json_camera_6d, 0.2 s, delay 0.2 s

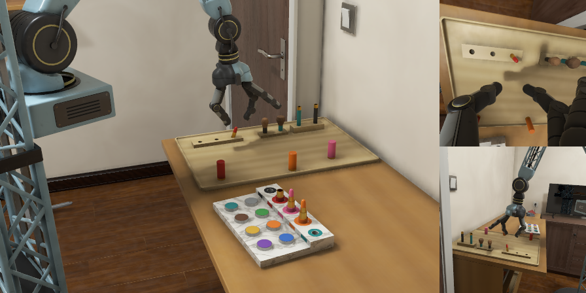R 53 -94 1628, 14 89 44, 94 -27 23, 42, tips 0 -34 176, 30 124 157, 0 31 178, -30 125 157. Camera 690, -4 -91 -41
{"arm": {"position": [0.053, -0.094, 1.628], "rotation": [-0.325, -0.380, 0.866, 0.935, -0.266, 0.234], "gripper": 0.042, "thumb": [0.000, -0.034, 0.176], "index": [0.030, 0.124, 0.157], "middle": [0.000, 0.031, 0.178], "ring": [-0.030, 0.125, 0.157]}}

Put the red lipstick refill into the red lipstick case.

{"arm": {"position": [0.046, -0.101, 1.657], "rotation": [-0.021, -0.411, 0.911, 0.988, -0.147, -0.044], "gripper": 0.042, "thumb": [0.000, -0.034, 0.176], "index": [0.030, 0.124, 0.157], "middle": [0.000, 0.031, 0.178], "ring": [-0.030, 0.125, 0.157]}}
